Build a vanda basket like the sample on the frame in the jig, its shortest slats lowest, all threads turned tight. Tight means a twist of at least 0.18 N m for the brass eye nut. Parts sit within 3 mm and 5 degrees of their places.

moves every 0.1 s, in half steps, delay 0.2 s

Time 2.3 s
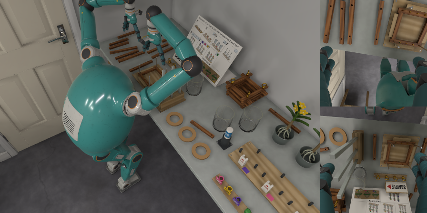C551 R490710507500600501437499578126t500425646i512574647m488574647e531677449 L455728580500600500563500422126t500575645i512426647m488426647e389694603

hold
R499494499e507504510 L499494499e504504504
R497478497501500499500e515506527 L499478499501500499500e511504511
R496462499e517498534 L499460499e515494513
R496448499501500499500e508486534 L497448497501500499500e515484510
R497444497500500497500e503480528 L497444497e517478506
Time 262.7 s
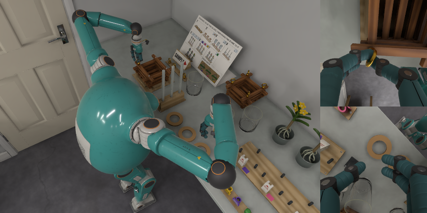C551 R556745408500600500403500524025t500478646i512521647m488520646e545688334 L464762555500600500535500406001t500499642i512493643m488469646e391687556

L503500511500606500500
L504500510500606500500
L507500510500606500500
L508500509500606500500
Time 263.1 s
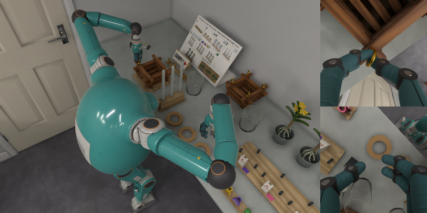C551 R556745408500600500403500524025t500478646i512521647m488520646e545688334 L463762556500600500459500409001t500499642i512493643m488469646e391688556

L508500506500602500500
L508502503501584499500
L508502503500562500500
L508500503500534500500
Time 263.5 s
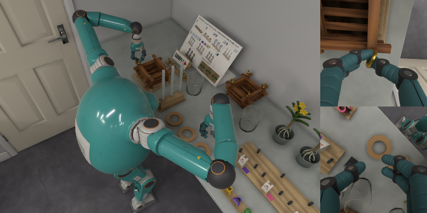C551 R556745408500600500403501524025t500478646i512521647m488520646e545688334 L464762557499600500408499462001t500499642i512493643m488469646e391688556

hold
hold
Lt500500499i500491504
Lt500515502i500486503
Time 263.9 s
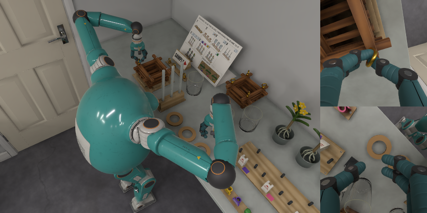C551 R556745408500600500403500524025t500478646i512521647m488520646e545688334 L464762557499600500402499482001t500499642i512493643m488469646e392688556

L506502500t500513501i500486503
Lt500512500i500487501
Lt500517502i500487501
Lt500520502
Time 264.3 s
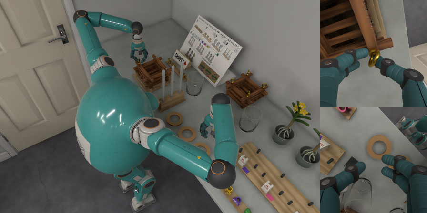C551 R557745408500600500403500524025t500478646i512521647m488520646e545688334 L465762557500600500402500482019t500511643i512480646m488469646e392689557

L500500500t500516502i500494500
hold
hold
hold
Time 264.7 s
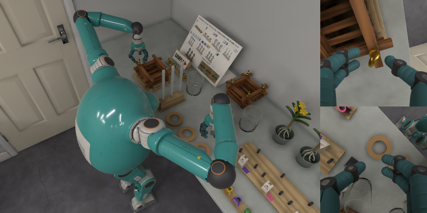C551 R556745408500600500403500524025t500478646i512521647m488520646e545688334 L465762557500600500402500482044t500531645i512470647m488469646e392689557

hold
L500500500500478500500
L497500500500450500500
L496500499500422500500
L496500499501400499500
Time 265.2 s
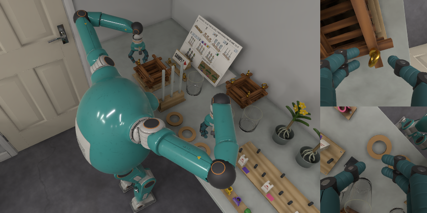C551 R556745408500600500403500524025t500478646i512521647m488520646e545688334 L465762557500600500404500470046t500532645i512469647m488469646e392689557

L497500497501390499500
L497500497500388500500
L497500497500388500500
L497500497501388499500
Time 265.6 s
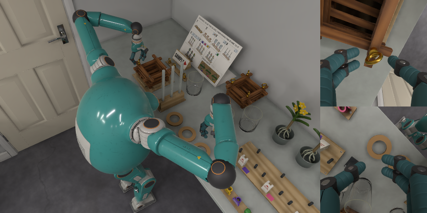C551 R556745408500600500403500524025t500478646i512521647m488520646e545688334 L464762557500600500450500414046t500532645i512469647m488469646e391688556

L499500496501388499500
L501500496500388500500
L501500496500388500500
L501500496501388499500
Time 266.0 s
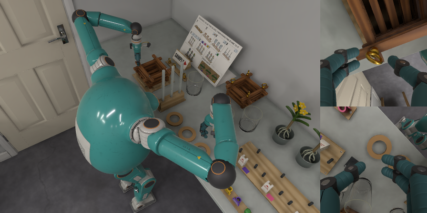C551 R556745408500600500403500524025t500478646i512521647m488520646e545688334 L464762556500600500531500405046t500532645i512469647m488469646e391687556

L503500497501388499500
L503500497500388500500
L503500497500388500500
L506500497500388500500
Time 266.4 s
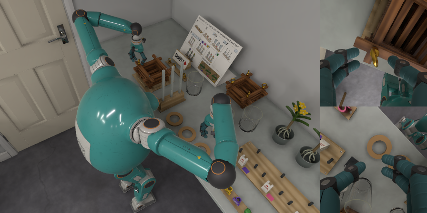C551 R556745408500600500403500524025t500478646i512521647m488520646e545688334 L464762555500600500591500459046t500532645i512469647m488469646e391688556

L506500500500388500500
L504500501501388499500
L504500501501386499500
L504500501500388500500
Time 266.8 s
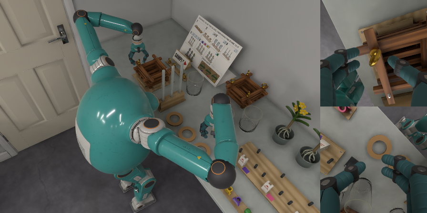C551 R556745408500600500403500524025t500478646i512521647m488520646e545688334 L465762555500600500591500540046t500532645i512469647m488469646e392688557

L503500503500388500500
L501500504500388500500
L501500504500388500500
L501500504500388500500
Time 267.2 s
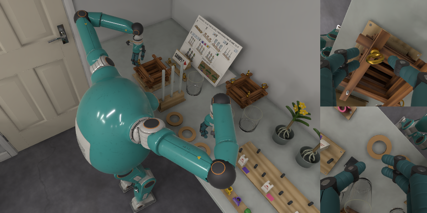C551 R556745408500600500403500524025t500478646i512521647m488520646e545688334 L466762556500600500531500595046t500532645i512469647m488469646e393689557

L501500504500388500500
L500500503500392500500
L497500503501412499500
L497500503501436499500
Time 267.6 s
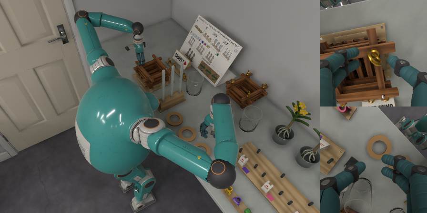C551 R556745408500600500403500524025t500478646i512521647m488520646e545688334 L466762556500600500450500587046t500532645i512469647m488469646e393690557

L499500501500464500500
hold
hold
Lt500491500i500510500
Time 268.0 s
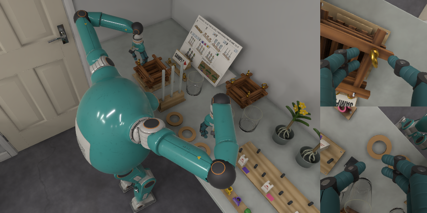C551 R556745408500600500403500524025t500478646i512521647m488520646e545688334 L466762557500600500420500560046t500532645i512469647m488469646e392689557

Lt500484500i500514499
Lt500482498i500517496
Lt500482497i500517496
Lt500481495i500515495
